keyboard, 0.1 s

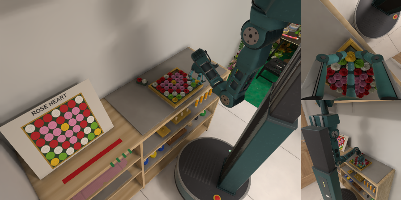R 289 902 939, 0 100 0, -53 0 -85, 26, tips 0 -22 152, 18 11 152, -18 10 152. Base. Camera 1731, 0 76 65, 100 0 0

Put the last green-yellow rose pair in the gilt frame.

> f3 w1 x15 index 1 0 0
